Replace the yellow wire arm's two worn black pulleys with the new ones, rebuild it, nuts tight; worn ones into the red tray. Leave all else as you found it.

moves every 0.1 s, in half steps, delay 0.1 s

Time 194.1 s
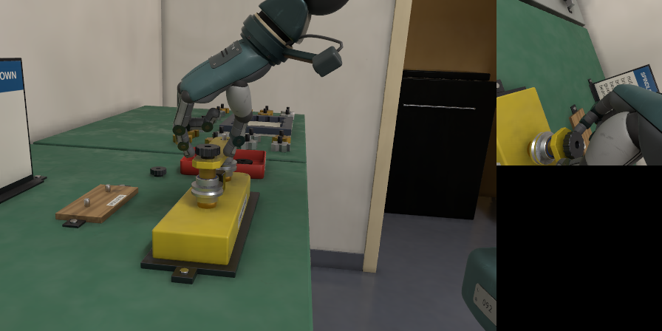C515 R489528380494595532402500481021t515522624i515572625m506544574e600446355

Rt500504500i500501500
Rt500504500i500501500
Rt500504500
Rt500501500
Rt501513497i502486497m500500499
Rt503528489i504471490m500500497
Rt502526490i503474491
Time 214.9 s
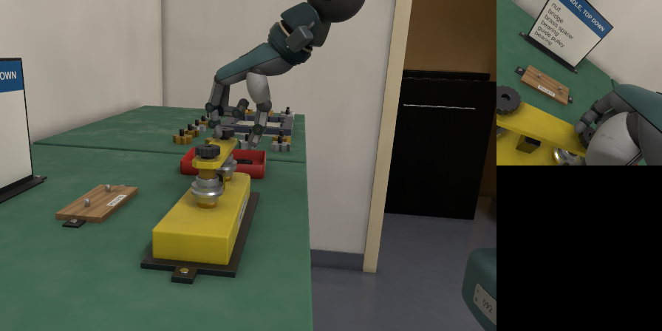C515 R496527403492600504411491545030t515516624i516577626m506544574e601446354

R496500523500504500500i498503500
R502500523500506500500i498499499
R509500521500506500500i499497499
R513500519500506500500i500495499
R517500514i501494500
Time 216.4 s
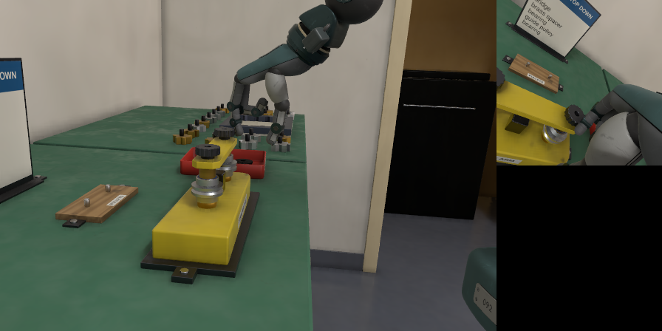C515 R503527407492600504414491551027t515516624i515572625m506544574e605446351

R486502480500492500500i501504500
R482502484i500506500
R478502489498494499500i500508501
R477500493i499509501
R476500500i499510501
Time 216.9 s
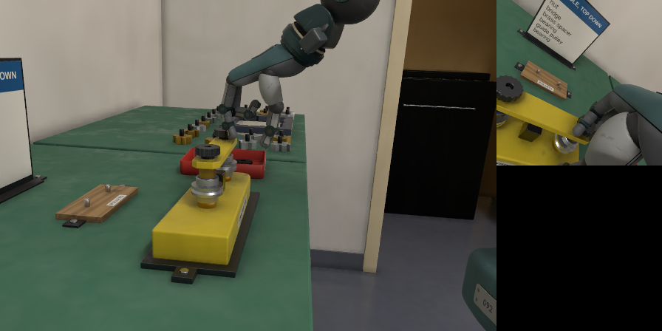C515 R500527403492600504412491547026t515516624i517569624m506544574e604446352

R479500506500498500500i498511501
R481502513500500500500i498512500
R486500517
R490500521500504500500i497508500
R498500524
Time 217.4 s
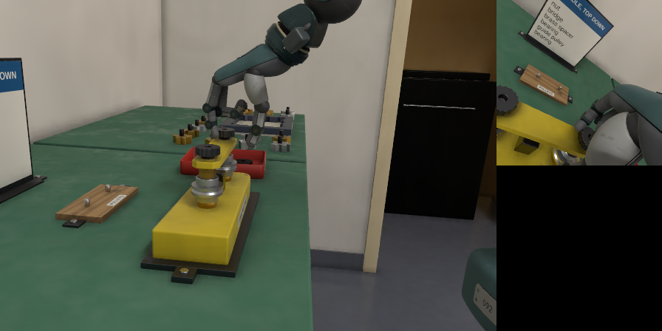C515 R495528404493600504411492546031t515516624i516580625m506544574e599446355

R503500521500506500500i498500500
R504500517i499497500
Ri500496500
Ri500495500
Ri501494500
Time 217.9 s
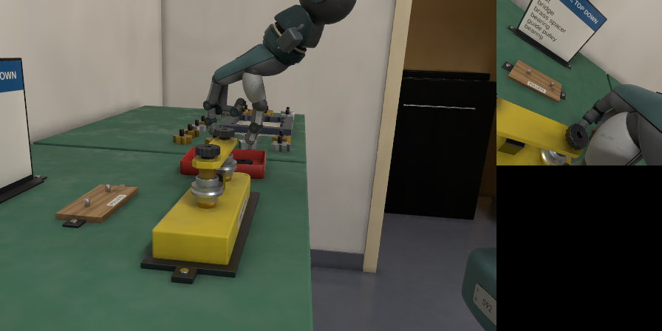C515 R495528409493600504413492549033t515516624i514583625m506544574e598446356

Ri501494500
Ri501493500
Ri501492500
R506500502500502500500i501492500
R512500508500504500500i501491499
R518500510500504500500i501490499
R519500508500504500500i501489499
R521500503i501489499
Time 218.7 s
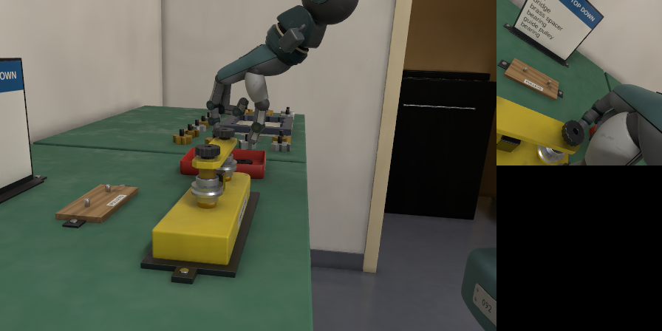C515 R496528410493600504414492550032t515516624i515581626m506544574e598446355

R524500497500502500500i501489499
R523500491i501488499
R517500486i502489499
R511500481500498500500i502491499
R507500480500496500500
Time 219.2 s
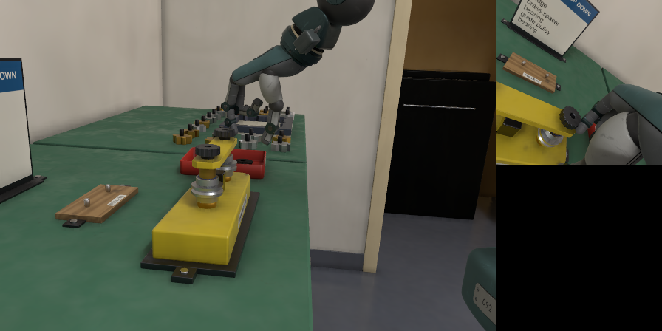C515 R502528410492600504415491552028t515516624i514574625m506544574e602446353

R501500477500494500500i502498500
R497500476500494500500i501501501
R490502478500494500500i501504501
R486502480500494500500i500506501
R482502484500494500500i500507501
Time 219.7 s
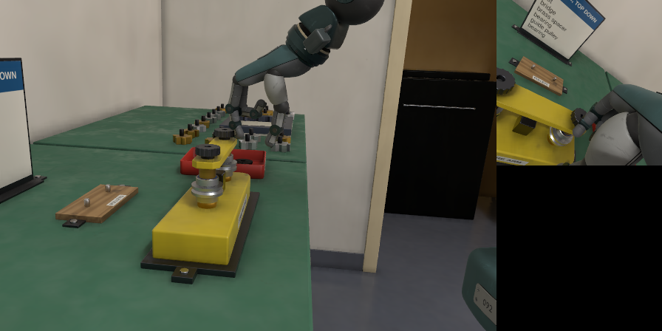C515 R502528405492600504413491549025t515516624i516568625m506544574e605446351

R478502489500494500500i500509501
R478502495i499510501
R476502500498498499500i499511501
R478500507i498512501
R481500513i498512500
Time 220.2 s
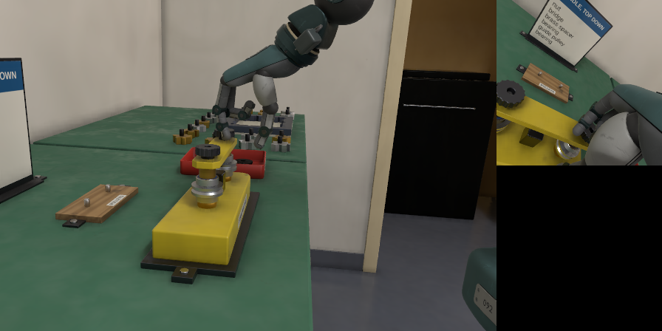C515 R498528402492600504411491546027t515516624i517571625m506544574e602446353

R487500518500502500500i498510500
R493500520
R497500521500504500500i498503500
R503500521500506500500i499499500
R504500517i500495500
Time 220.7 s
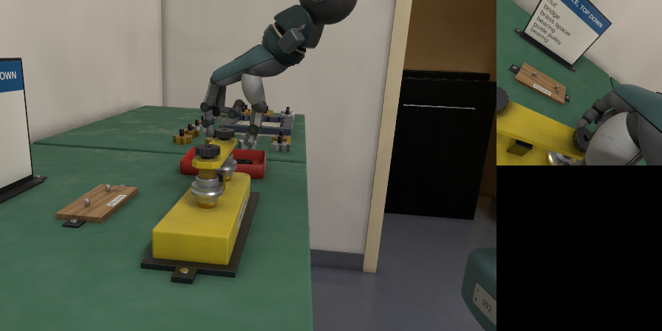C515 R495528406493600504412492547033t515516624i515584626m506544574e598446355

Ri500494500
Ri500493499
Ri500493499
Ri500493499
R505500504502502501500i501492500
R512500508502504501500i501492500
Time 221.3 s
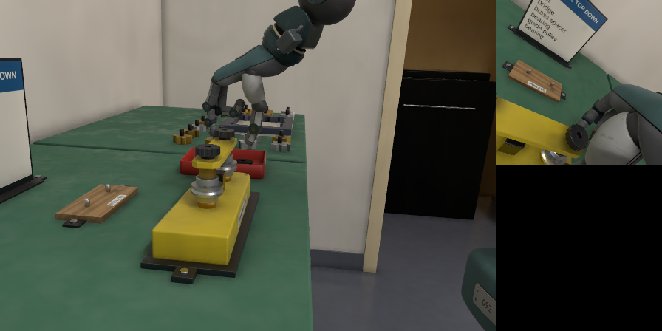C515 R495528409493600504413492549032t515516624i514581625m506544574e597446356

R518500510500504500500i501491500
R521500510500504500500
R522500505500504500500i500489499
R526500501500504500500i501488499
R528500495
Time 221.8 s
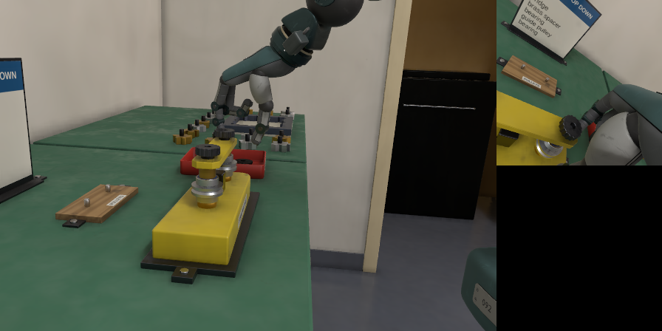C515 R498528411492600505415491551032t515516624i515581626m506544574e599446355

R530500489498502499500i502490499
R523498483498500499500
R514500478500496500500i500499500
R500500476500494500500i499506501
R487500478500492500500i499507501
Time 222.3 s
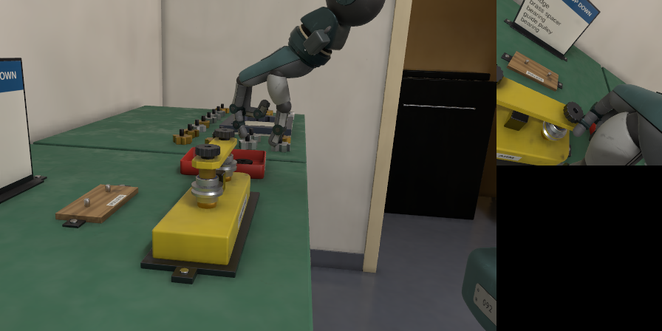C515 R504528408492600504415491552026t515516624i516569624m506544574e605446351

R480500483500494500500i499506500
R482500484500494500500i500506500
R480500486500494500500i500509501
R478502489i500511501
R474502493500496500500i500512501
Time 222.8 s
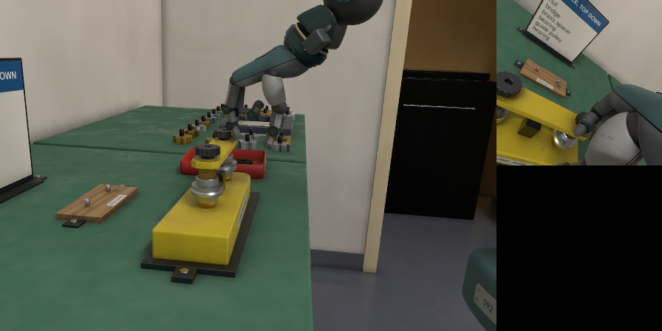C515 R501528403492600504412491547026t515516624i515570624m506544574e605446352

R472502499i499513501
R470502504500498500500i499514501
R471502509i498512500
R476500516i499507500
R486500522500504500500i500496500
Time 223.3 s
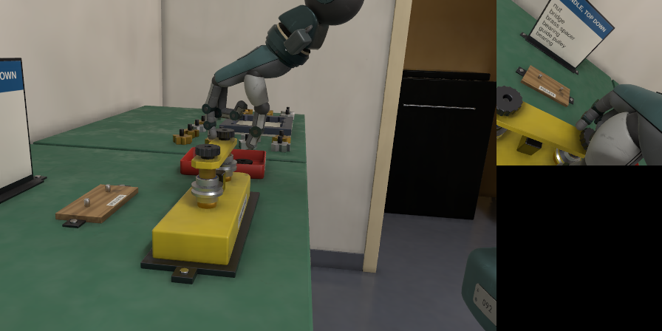C515 R495528403492600504411491545033t515516624i515583626m506544574e600446355

R500498524500506500500i500493500
R513500522500506500500i500493500
R513500516504498498500
R502500513509488492500
R495500509512482489500i500496499
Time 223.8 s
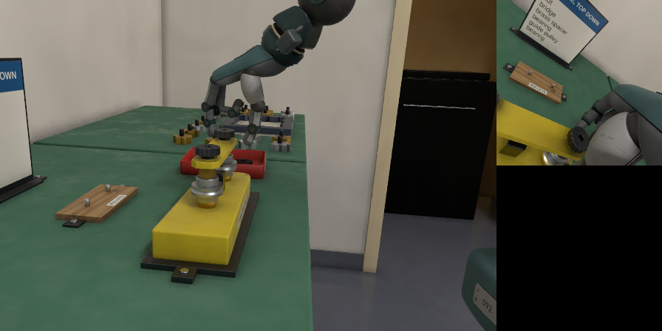C515 R494528408493600505412491547032t515516624i515581626m506544574e597446356

R495500506512482492500
R496500502511484494500i500498500
R494498500511484494500
R494500500509484492500
R494500498511484494500
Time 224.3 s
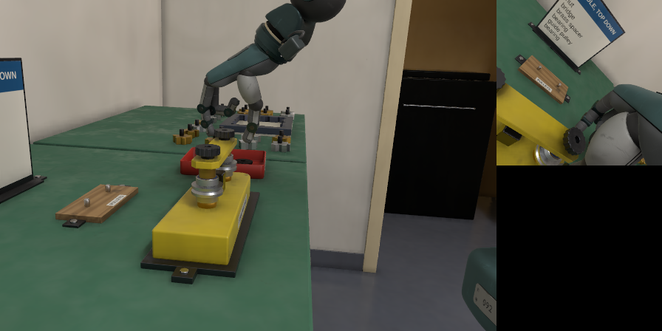C515 R493528410499599515405494532030t515516624i515577625m506544574e595446357

R497500495511484494500
R498498496511484494500
R497500497514480493500
R494500498518474492500
R496500499516478493500
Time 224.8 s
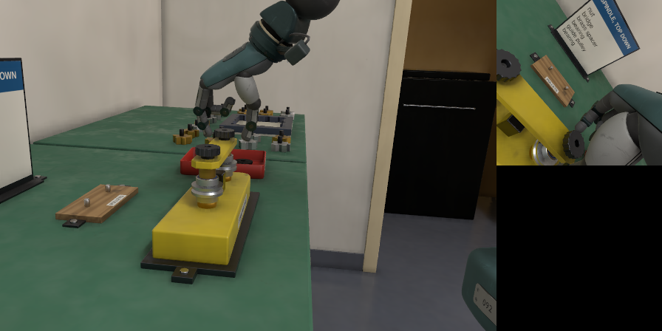C515 R493528410502597526401498516030t515516624i515577625m506544574e594446357

hold
hold
R500500500500500500500t500501500i500499500
Rt500504500i500495500
hold
Rt500504500i500495500
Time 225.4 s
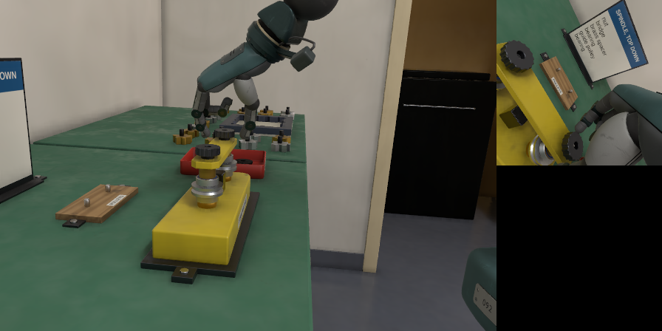C515 R492528410502594533400500506028t515517624i515576625m506544574e594446358

Rt500504500i500495500
Rt500504500i500495500
Rt500504500i500495500
Rt500504500i500494500
Rt500504500i500499500
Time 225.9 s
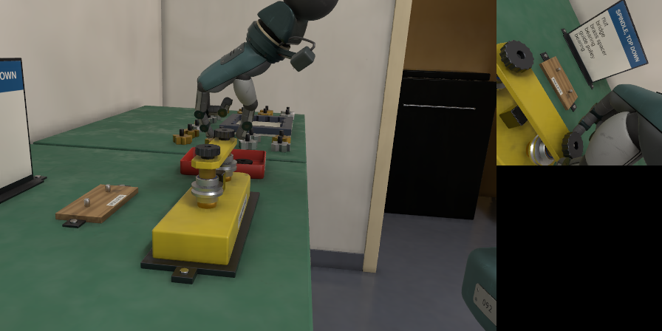C515 R492528410502594533400500506019t515523624i515569626m506544574e594446358

Rt500504500
Rt500501500i500496499
Rt502522493i504474491m500500498
Rt505540482i508456478m501500497
Rt507550471i510449466
Ri510450467m500500497
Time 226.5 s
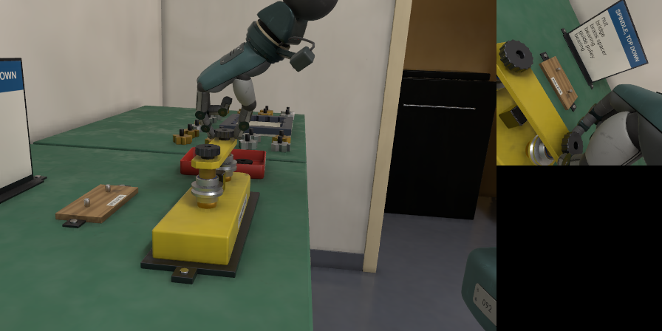C515 R492528410502594533400500506013t516527624i516566625m506544572e594446358

R500498500494506500500m500500497
R499498502486518501500i511449467m500500497
R497498503479526503500t507547472i512448466m500500497
R498498506479528503500
R499498507480528504500m500500497
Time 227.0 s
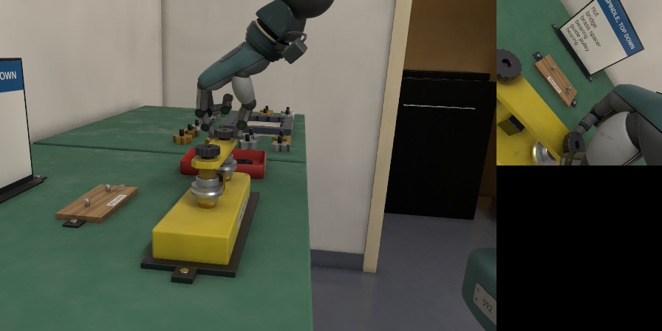C515 R492528410504597522402500519012t513529623i515568625m507544568e593446358

R499498507481528507500
R499498507481530507500i511448467m500500497
R501498508481530507500
R501498508482530508500
R502498510482530508500t514547472m500501499
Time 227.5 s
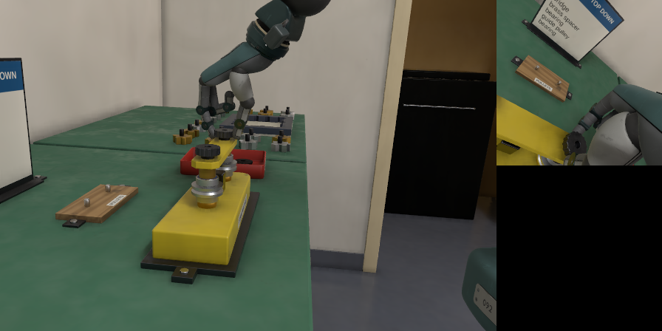C515 R492528410502600504410500543011t509530623i516567625m506544564e592446359

R502498510486522507500
R502498507
Rt517547472i510449467
hold
hold
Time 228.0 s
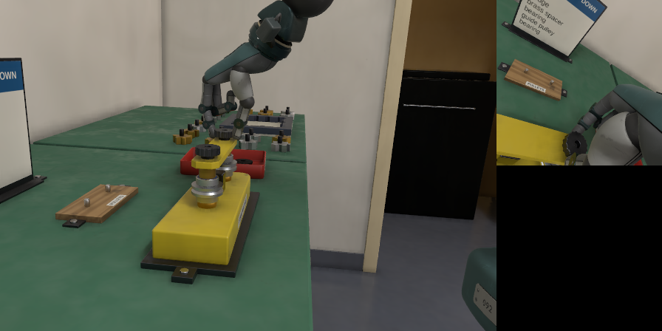C515 R492528410498600497416500554011t508530623i517567625m506545563e592446359

R502498507496508502500
R502498507490516505500
R503498508488522508500t517547471i511449468
R503500508488526511500
R505500507487526512500
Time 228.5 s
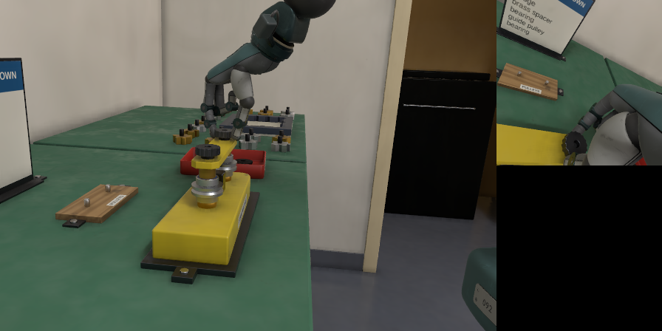C515 R492528410493599491422500563012t509530623i516567625m506545563e593446359

R506500508487526512500
R505500507491520508500
hold
R502500507499504502500t518546471
hold
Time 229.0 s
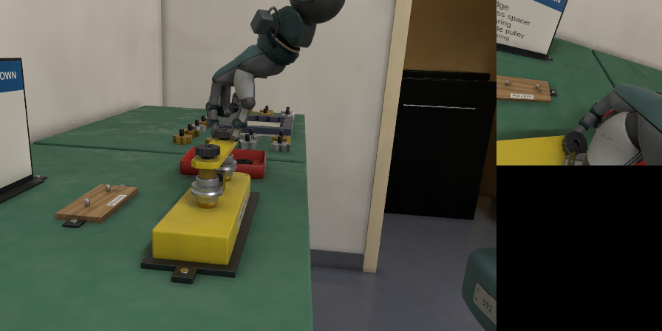C515 R492528410484598485432500573011t509530623i516568625m506545563e594446358

hold
R502500507497508503500
R505500507493514508500
R505500507493516508500t519547470
R503500508496510505500
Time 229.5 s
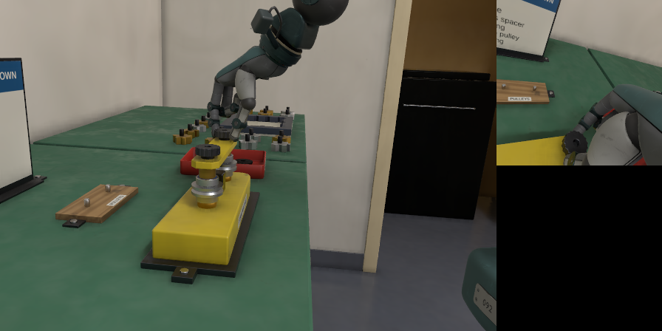C515 R492528410480596483436500576011t510531623i516569625m506545563e595446357

hold
R502500507
Rt519546472i511448469
Rt511524491i503472490
Rt500499500i500500501
Rt500498500i500503500
Rt501497500i502505500
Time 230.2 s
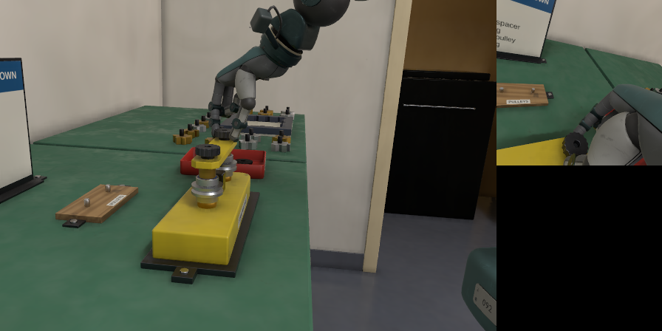C515 R492528410478596483437500578014t509528623i515569626m506545563e595446357

Rt503486500i501512499m500499503
Rt505477500i500519499m500499507
Rt505482501i499512500m500498507
Rt503492501i499504501m500500506
Ri499498501m500500505
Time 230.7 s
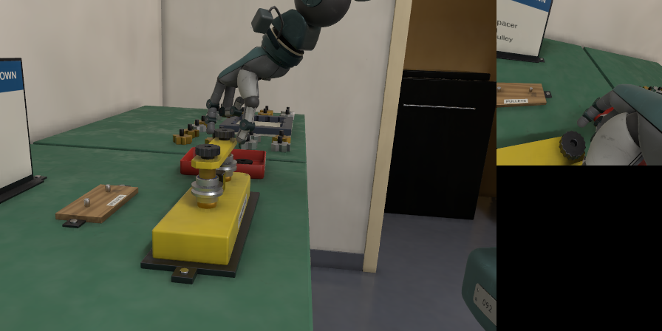C515 R492528411478596483438500578043t514508624i516587625m506543570e595446357

Rt501502500
R500490500
R503472500
R508456499503496497500
R516446500505492494500
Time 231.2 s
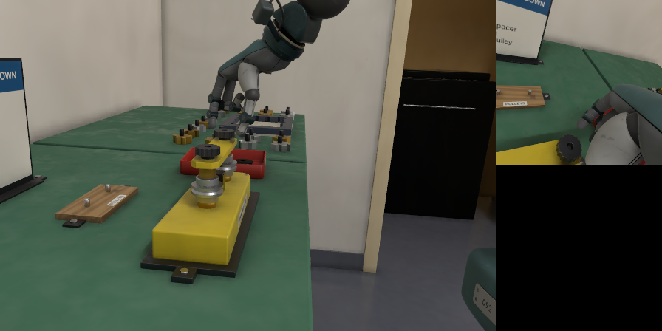C515 R493524411478596483438500578040t515509624i515585626m506543574e596446357

R523448501509488492500
R529458503511486491500
R534464503513484488500
R541464504515480486500
R543466502516478485500
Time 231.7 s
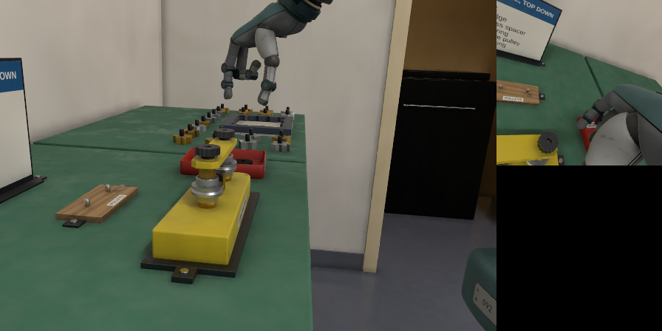C515 R501512412488599490428499569040t515509624i515585626m506543574e602446353

R540468503513480485500
R531474503510484488500
R524480502508488491500
R516488500
R506496502501498498500
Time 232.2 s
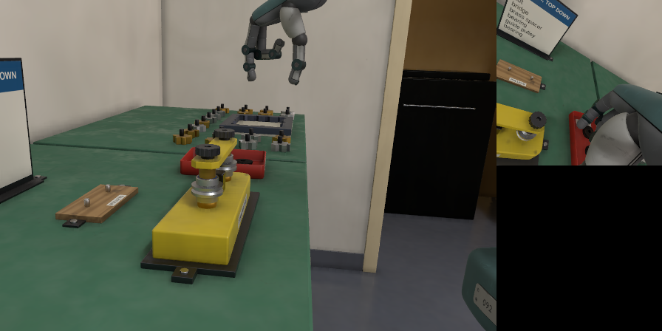C515 R510505412500600500418500558040t515509624i515585626m506543574e608447349

R502500501
hold
hold
hold
hold
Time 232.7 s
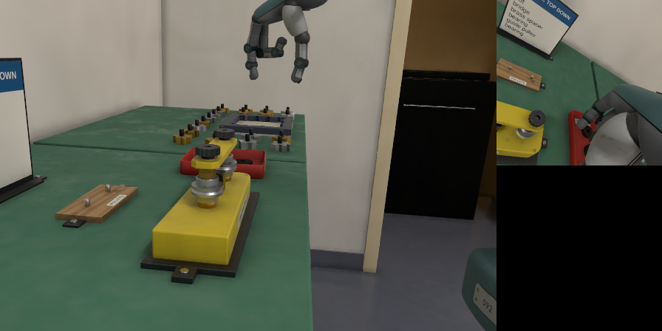C515 R510505412500600500418500558040t515509624i515585626m506543574e608447348

hold
hold
hold
hold
hold
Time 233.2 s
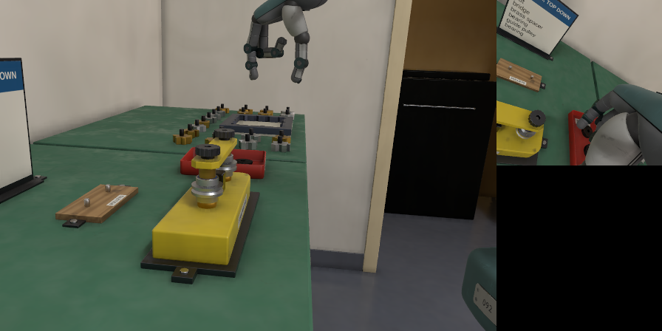C515 R510505412500600500418500558040t515509624i515585626m506543574e608447348

done
